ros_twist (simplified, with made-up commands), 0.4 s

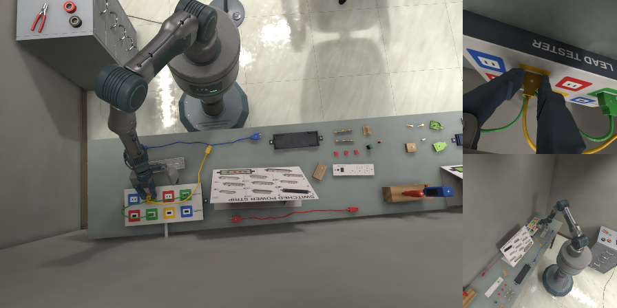R 627 -295 72, 64 0 -77, 2 100 1, 28. Base. Camera 652 56 1307, -14 2 -99, 11 99 1

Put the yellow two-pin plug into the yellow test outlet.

twist: {linear: {x: -0.002, y: 0.004, z: -0.002}, angular: {x: 0.00, y: 0.00, z: 0.02}}
gripper: {position: 0.041}
cmd_vel: {linear: {x: 0.000, y: 0.000}, angular: {z: 0.000}}
